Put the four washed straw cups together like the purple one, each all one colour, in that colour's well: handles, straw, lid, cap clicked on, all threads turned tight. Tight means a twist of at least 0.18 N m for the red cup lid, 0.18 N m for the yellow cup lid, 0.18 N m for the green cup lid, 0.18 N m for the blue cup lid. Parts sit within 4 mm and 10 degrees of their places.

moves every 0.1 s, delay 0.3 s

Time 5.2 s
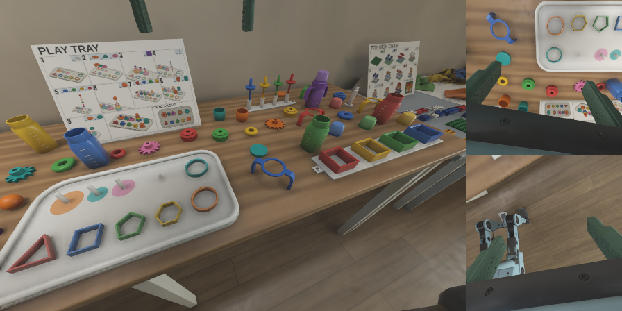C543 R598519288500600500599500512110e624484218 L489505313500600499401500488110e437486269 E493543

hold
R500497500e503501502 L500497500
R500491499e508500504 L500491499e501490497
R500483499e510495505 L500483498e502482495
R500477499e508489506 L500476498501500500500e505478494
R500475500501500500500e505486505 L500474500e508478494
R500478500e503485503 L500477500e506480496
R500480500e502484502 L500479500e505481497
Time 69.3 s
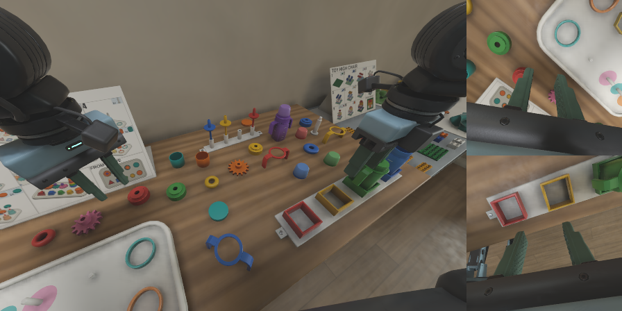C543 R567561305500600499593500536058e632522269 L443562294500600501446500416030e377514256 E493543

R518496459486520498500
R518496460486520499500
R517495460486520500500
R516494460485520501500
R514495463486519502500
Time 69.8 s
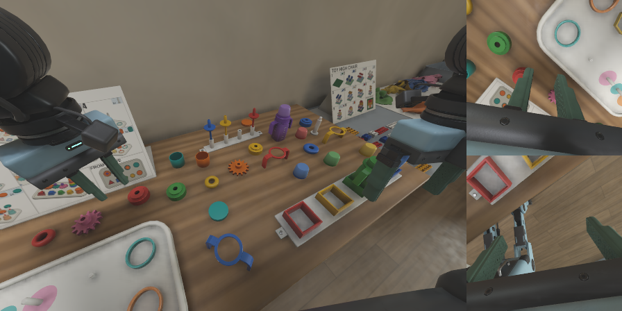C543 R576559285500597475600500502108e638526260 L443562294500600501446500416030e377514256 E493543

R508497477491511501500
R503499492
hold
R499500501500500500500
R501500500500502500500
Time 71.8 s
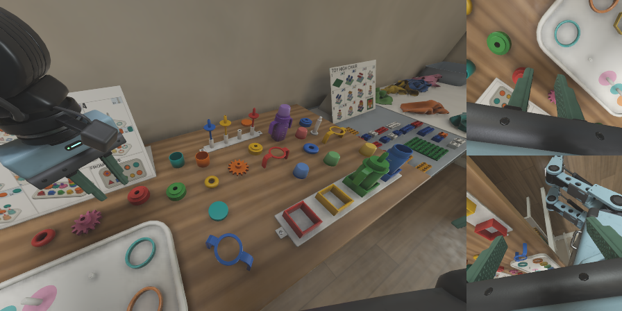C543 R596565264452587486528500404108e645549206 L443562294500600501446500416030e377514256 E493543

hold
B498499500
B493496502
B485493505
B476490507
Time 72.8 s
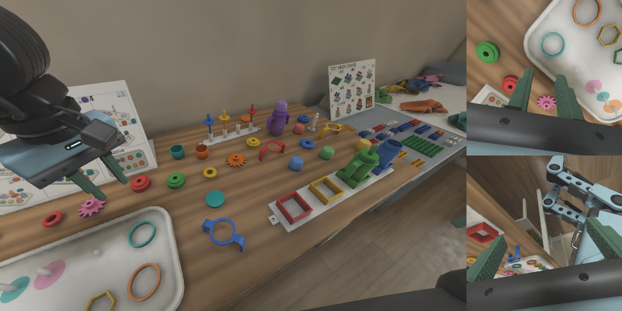C543 R596565264452587486528500404108e646549206 L443562294500600500446500416030e377513256 E493543

B442474516
B439473517
B438472518
B438472518
B438472518
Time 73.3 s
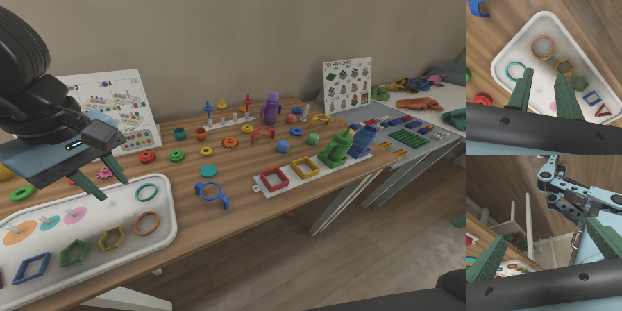C543 R596565264452587486528500404108e646549206 L443562294500600500446500416030e377513256 E493543

B440473518
B443474517
B446476515
B451479514
B458481512
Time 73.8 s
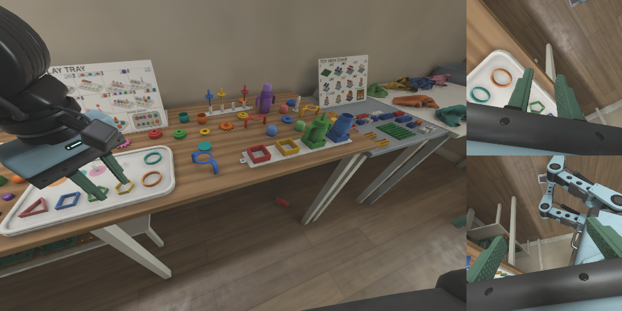C543 R596565264452587486528500404108e645549207 L443562294500600501446501416030e377514257 E493543

B464484511
B471487509
B478491506
B486494504
hold
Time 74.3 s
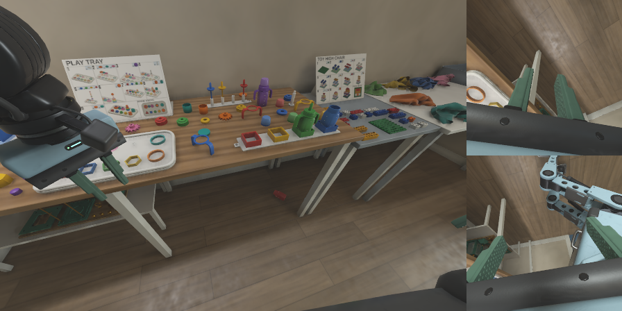C543 R596565264452587486528500404108e645549207 L443562294500600501446501416030e376514257 E493543

hold
hold
hold
hold
hold
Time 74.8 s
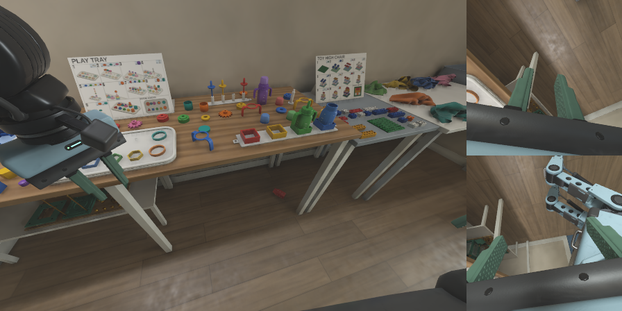C543 R596565264452587486528500404108e645549206 L443562294500600501446500416030e377513256 E493543

hold
hold
R500501500 L500501500
R500503500e499496496 L500503500e499509503
R500507500e499492493 L500507500e498518506
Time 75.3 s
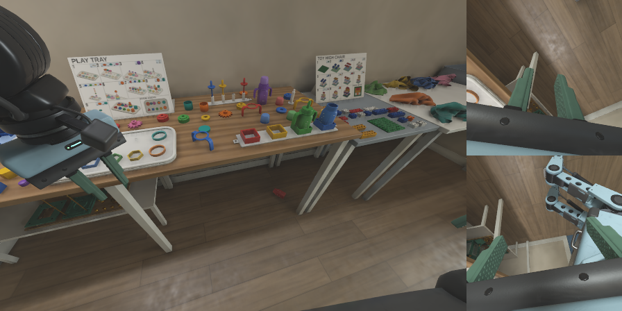C543 R596565264452587486528500404108e645549206 L443562294500600501446500416030e377513256 E493543

R500510500e498493493 L499511500e498523507
R500513500e497497493 L500514500e498525507
R500517499e497500493 L500517500499500500500e499528507
R500520500e496500493 L500520500e499530507
R500523500499500501500e495501493 L500523500e498532507
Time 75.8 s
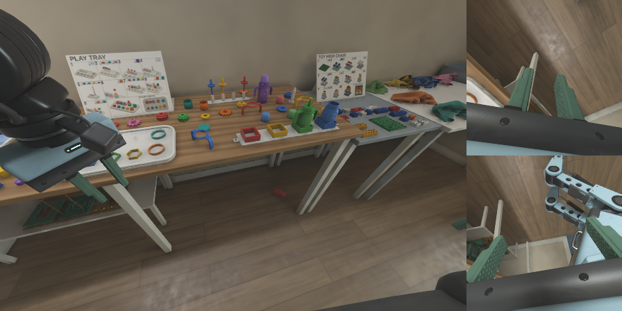C543 R596565263452587486528500404108e645543202 L444562293500600501446500416030e376519258 E493543

R500524500e495503494 L500524500e499532507
R500524500e495506494 L500523500e499532506
R500522500e495508495 L500522500e499530506
R500522500e495509496 L500522501e499529506
R500522500e495509496 L500523501e499529506
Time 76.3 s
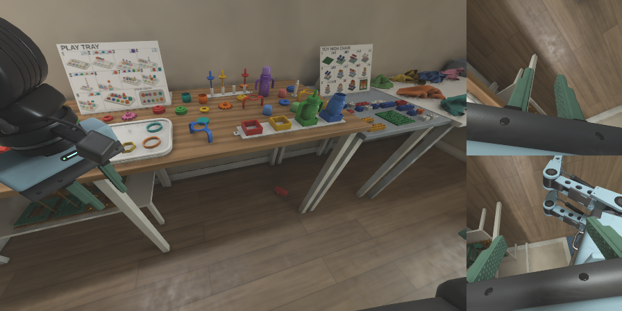C543 R596566259452586485528499404108e642532195 L444563290500600500446500416030e376524259 E493543

R500522500e495509497 L500523500e499529506
R500522500e495509497 L500521500e499527505
R500520500e495509498 L500520500e499526505
R500519500e495510498 L500519500e499525505
R500519500e495511498 L500519500e500524505
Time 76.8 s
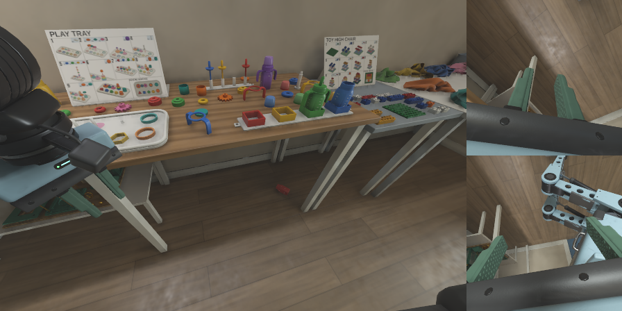C543 R597566256452586485528499404108e640525190 L444563287500600500446500416030e376528259 E493543

R500521500e494510498 L500521500e499525506
R500520500e494511499 L500521500e500526506
R500519500e494512499 L500520501e500526506
R500519500e494511499 L500519501e500525506
R500520500e493510499 L500520500e499525506
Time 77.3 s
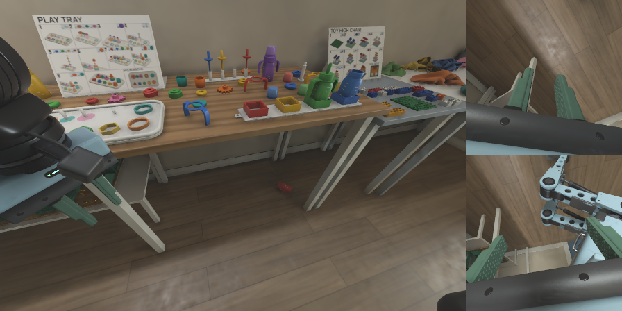C543 R597566253452586485528499404108e637519186 L445563283500600500446500416030e376531258 E493543

R500520500e493511500 L500520500e500525506
R500519500e493512500 L500519500e500525507
R501519500e493512500 L500519500e500525507
R500519500e493512500 L500519500e500525507
R500517500e492513500 L500517500e500523507
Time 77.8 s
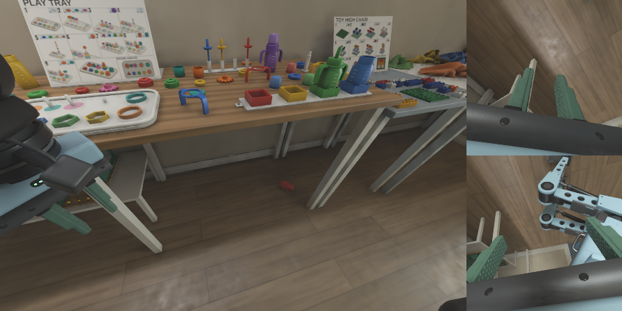C543 R598565249452587485528499404108e634514181 L445562280500600500446500416030e376533258 E493543

R500519500e492514500 L500519500e500524507
R500520500e491514500 L500520500e500525508
R500520500e491514500 L500520500e500526508
R500520500e491514500 L500520500e500527508
R500518500e491514500 L500518500e501525508
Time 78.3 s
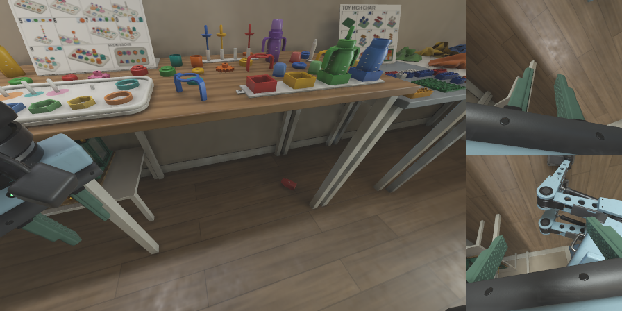C543 R598563245452587485528499404108e630508177 L446560275500600500446500416030e377533257 E493543

R500518500e490514500 L500518500e501524508
R500520500e490515500 L500520500e501526509
R500520500e491516500 L500520500e501527509
R501520499e492518499 L500520499e501526508
R501519499e494521499 L500519499e501524508
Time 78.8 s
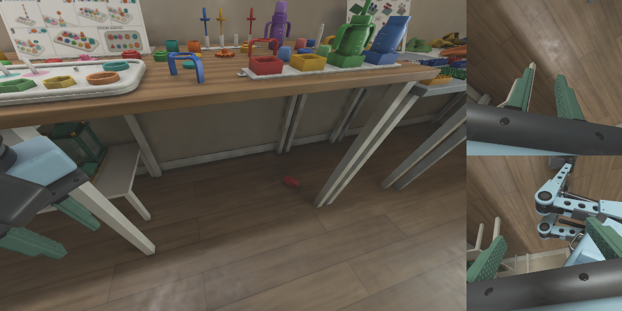C543 R599560240452587485528499404108e626503172 L446557270500600500446500416030e378534258 E493543

R500520499e497526498 L500519500500500500500e501524508
R500520500e499528498 L500519500e501523507
R500518500501500500500e499527498 L500518499e500520506
R500515500e499524498 L500516499e500517505
R500513500e499519499 L500512499e500514504
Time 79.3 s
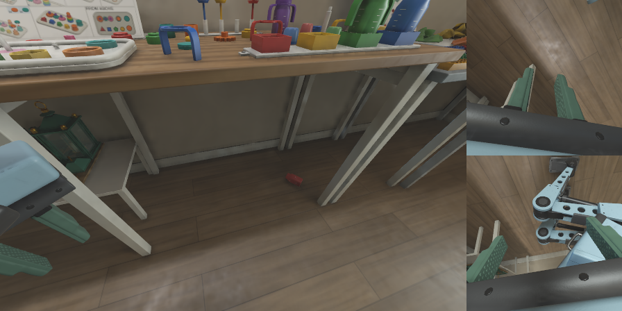C543 R599559236452587485528499404108e624503168 L447556266500600500446500416030e379535258 E493543

R500510500e500512500 L500509500e500510502
R500506499e500507500 L500506500e500506501
R500503499
hold
L500501500
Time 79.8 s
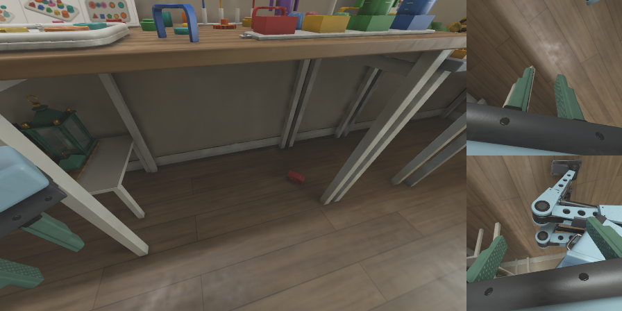C543 R599559234452587486528500404108e623506165 L447555264500600500446500416030e379536258 E493543

hold
hold
L493512505501489500540e489498487
L485524511501477500540e477496473
L478534515500468499540e474494464
L474541518500462499500e475501463
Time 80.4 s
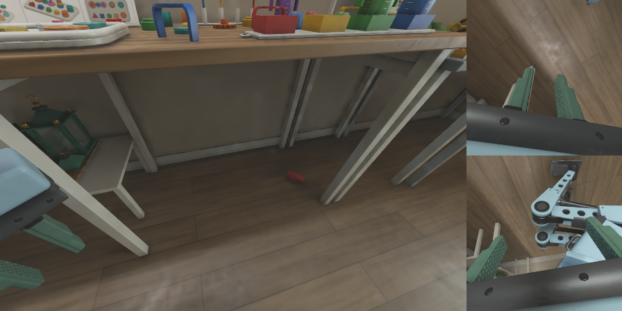C543 R599559234452587486528500404108e623506165 L447556264500600500447500415032e377536256 E493543

L472545517500459499500
L472546515500458499500
L473548512500458499500
L474549509500458500500
L475549504500459500500
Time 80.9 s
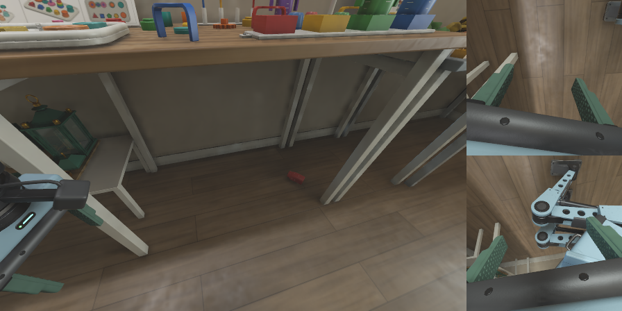C543 R599559234452587486528500404108e623506165 L434577272500600500512500401079e365539238 E493543

L476549500501459499500
L477550495501458499500
L478550492500459500500
L480550489500459500500
L481551486500458499500
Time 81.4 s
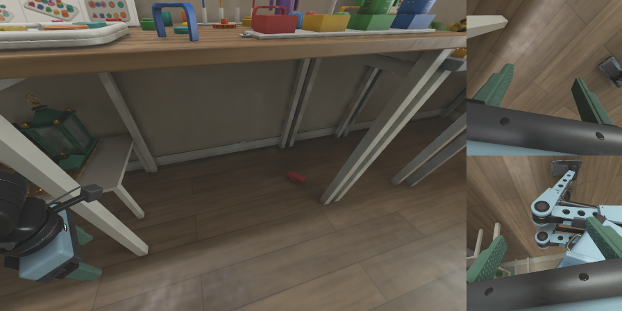C543 R599559234452587486528500404108e623506165 L419605275500600500580500440079e360548224 E493543

L481549483500459499500
L482549481500459499500
L483549481500458499500e499504488
L483549480500458500500
L483548479500459500500
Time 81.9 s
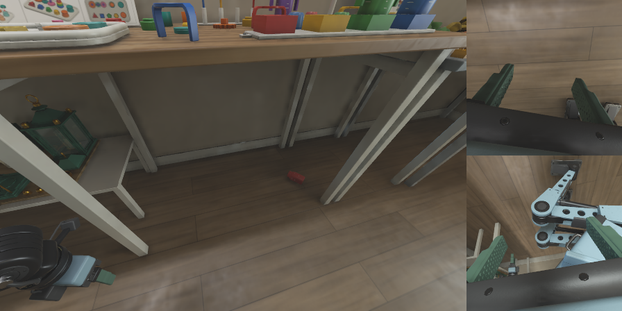C543 R599559234452587486528500404108e623506165 L408632267500600500599500514079e359553213 E493543

L484548478500459499500
L484548478500458499500
L485547479500458499500
L485545479500461500500
L486541481500464500500e505516500
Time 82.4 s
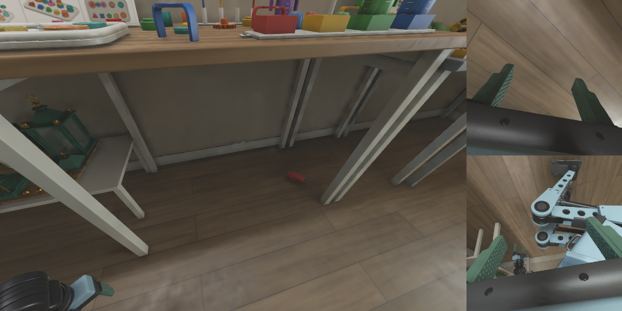C543 R599559234452587486528500404108e623506165 L399660255500600500560500580079e359558208 E493543

L490532485500472499500e504512501
L493522490500480499500
L496511494500489500500
hold
L500500501
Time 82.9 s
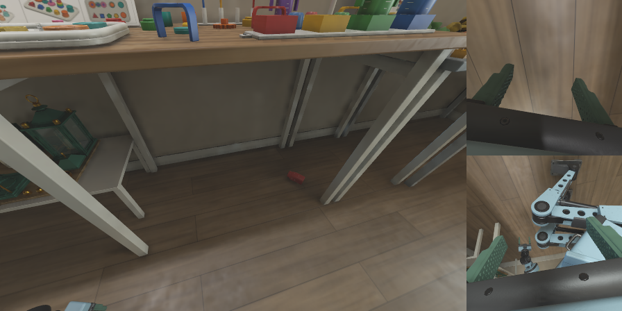C543 R599559234452587486528500404108e623506165 L392681245501600501500499600079e362566208 E493543

hold
hold
B502499499
B505496496
L500500500 B509493493
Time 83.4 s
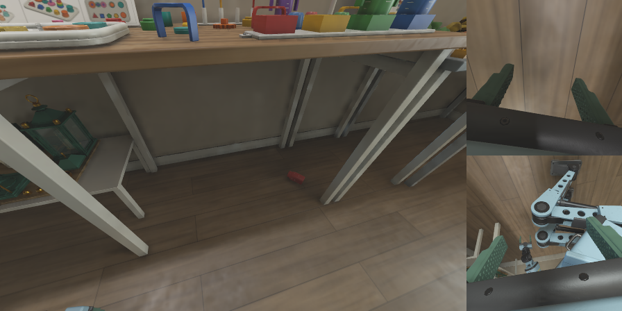C543 R599559234452587486528500404108e623506165 L391683244500600501493499600079e362567208 E493543

B512490491
B515487489
B519484486
B522481484
B525479481
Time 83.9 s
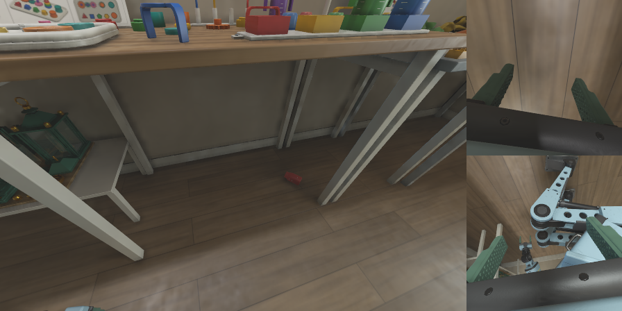C543 R599559234452587486528500404108e624506166 L391683244500600501494499600079e363567209 E493543

B528476479
B530474477
B532472476
B535469474
B538467472
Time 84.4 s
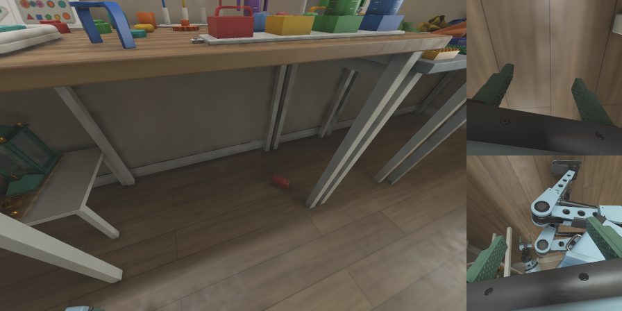C543 R599559234452587486528500404108e625506166 L391683244500600501494499600079e363566211 E493543

B539466470
B541465469
B542463468
B543462467
B545460466
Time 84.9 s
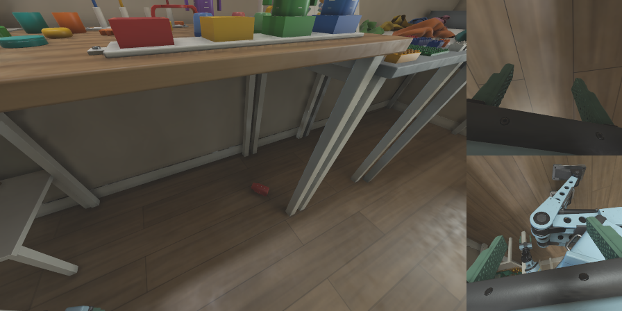C543 R599559234452587486528500404108e625506166 L391683244500600501494499600079e364566212 E493543

B545460465
B545460465
B546459465
B547459465
B546460465
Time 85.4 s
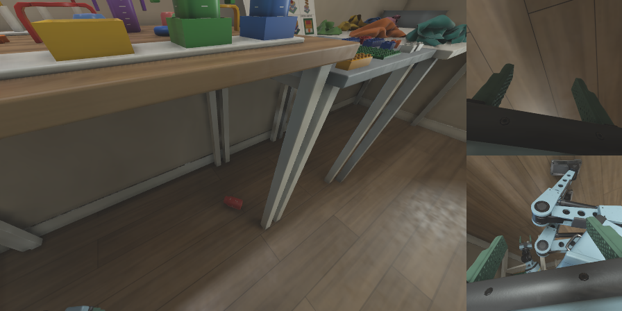C543 R599559234452587486528500404108e625506166 L391683244500600501494499600079e364566212 E493543

B545460465
B545461466
B544461467
B542463468
B541464469
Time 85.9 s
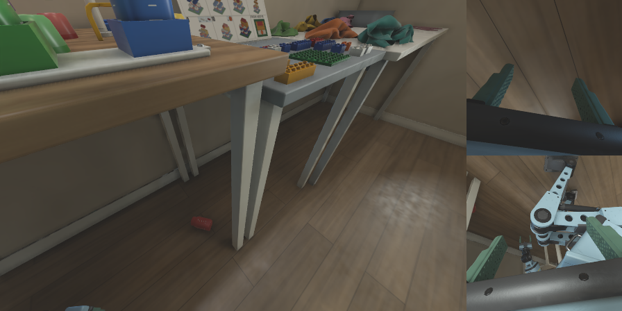C543 R599559234452587486528500404108e625506166 L391683244500600501494499600079e364567212 E493543

B539466470
B537468472
B535470473
B533471475
B530474477
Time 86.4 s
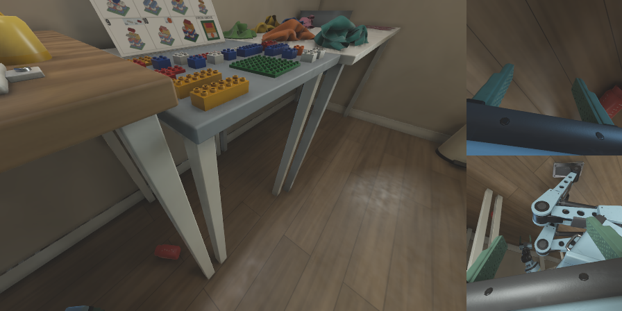C543 R599559234452587486528500404108e625506166 L391683244500600501494499600079e364566211 E493543

B527476479
B525479482
B522482484
B519484486
B516487488
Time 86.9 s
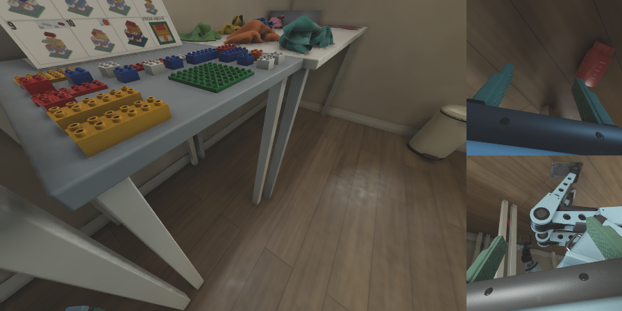C543 R599559234452587486528500404108e624506166 L391683244500600501494499600079e363566210 E493543

B512490491
B508493493
B505495496
hold
hold
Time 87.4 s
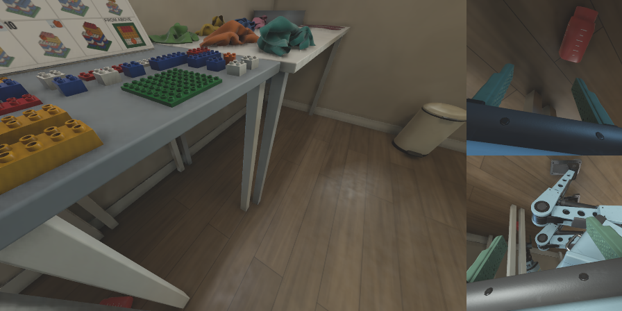C543 R599559234452587486528500404108e624506165 L391683244500600501494499600079e362566208 E493543

hold
hold
hold
L492506506
L483512512499500500500
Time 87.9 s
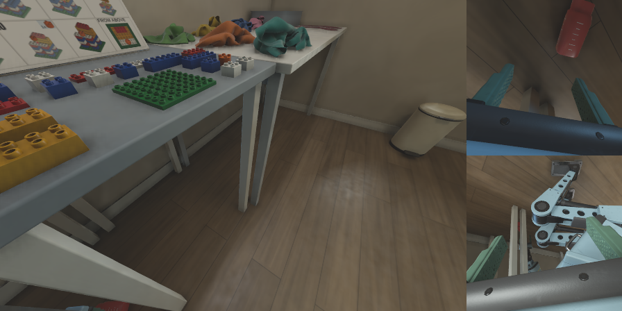C543 R599559234452587486528500404108e623506165 L391683244500600501494499600079e362566208 E493543

L476518517
L472523519
L472528520
L474529519
L480523514
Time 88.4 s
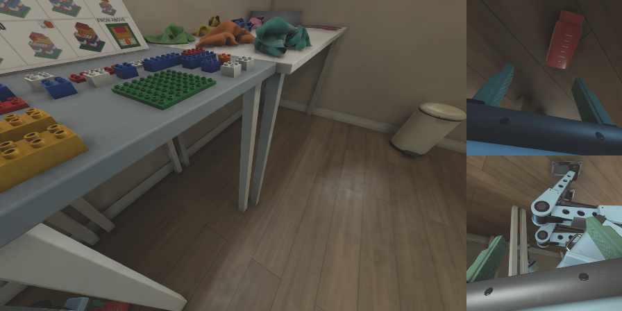C543 R599559234452587486528500404108e623506165 L382690251500600500494500600079e364571212 E493543

L487515509
L494508504
hold
hold
hold
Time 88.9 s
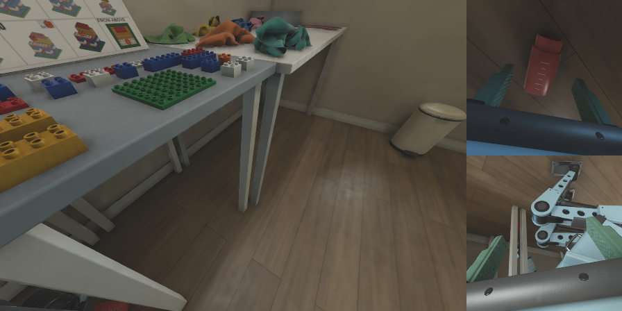C543 R599559234452587486528500404108e623506165 L373701257501600500494500600079e370580218 E493543

L499500500
L500502500
L503515500501500496500
L505530500501501491500
L506532499501502492500
L504526500
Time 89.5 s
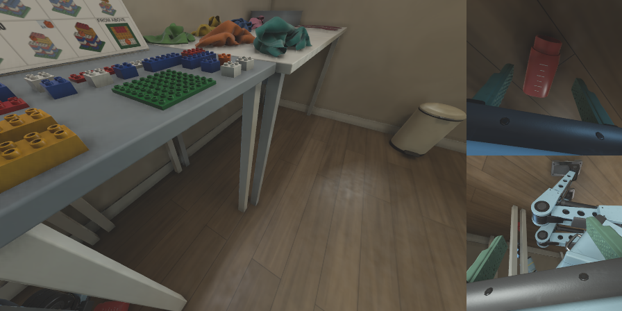C543 R599559234452587486528500404108e623506165 L373702257501600500494500600079e371582219 E493543

L502522501500500500500
L502522500
L502519500
L501515500
L501510500
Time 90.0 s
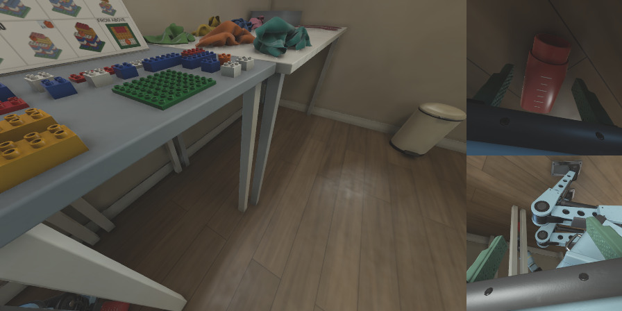C543 R599559234452587486528500404108e623506165 L375717258510599501495500600079e385597222 E493543

L501507499
hold
hold
hold
L500500500500500500463
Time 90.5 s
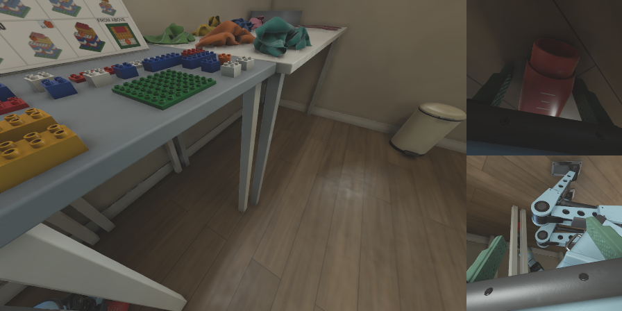C543 R599559234452587486528500404108e623506165 L376723257510599501495500600079e393603225 E493543

hold
hold
hold
hold
hold
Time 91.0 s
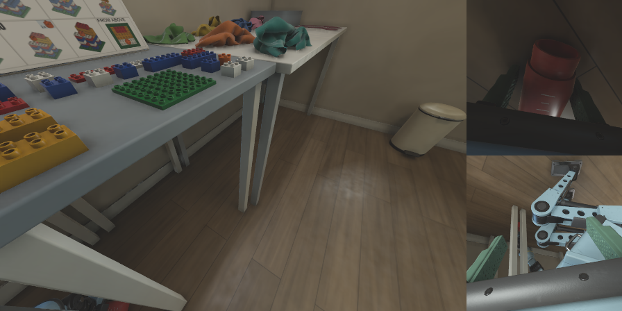C543 R599559234452587486528500404108e623506165 L376723257510599501495500600053e393602225 E493543

L499491501500500501500
L500481501
L500473499500500501500
L503467497500500501500
L505463495499500501500
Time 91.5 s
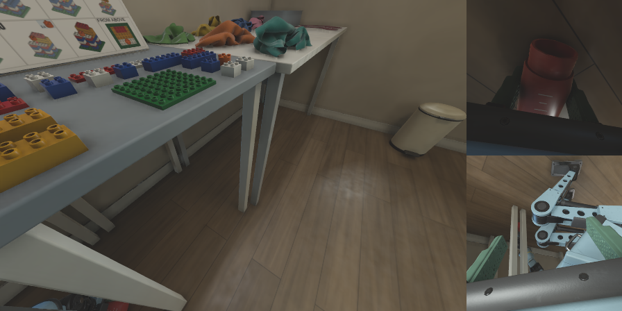C543 R599559234452587486528500404108e623506165 L375720257509600501495500600053e386598223 E493543

L509460492499500502500e470461492
L513458488500500502500e473461488
L517458484500500502500
L520461483499500502500
L521464482499500502500
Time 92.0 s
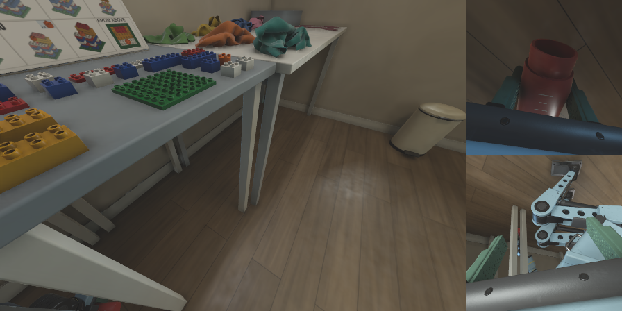C543 R599559234452587486528500404108e623506165 L379699254504600500495500600053e368577217 E493543

L520468482500500501500
L516476485500500501500
L512484490
L507492494
L503497498500500500500
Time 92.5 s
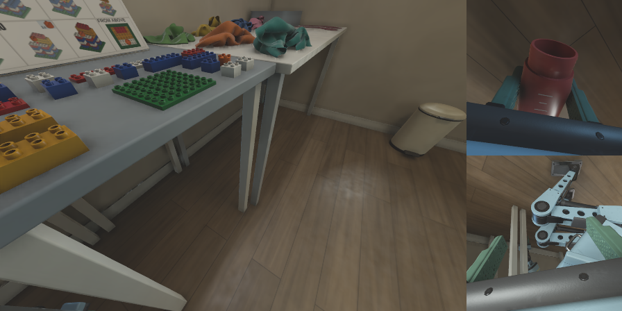C543 R599559234452587486528500404108e623506165 L389681244500600500495500600053e361564208 E493543

hold
hold
hold
B497501505
B490504514
B482507526
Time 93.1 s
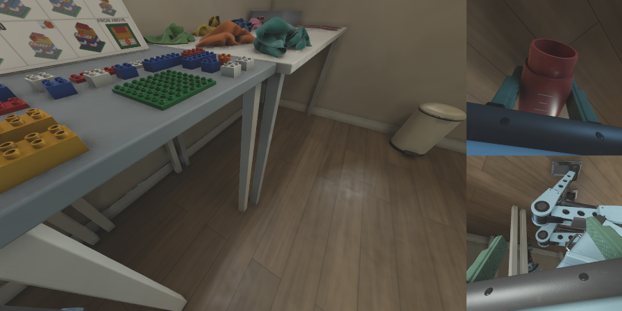C543 R599559234452587486528500404108e623506165 L390679243500600500495500600053e361563207 E493543

B476509536
B469511546
B463513554
B458514562
B454515569
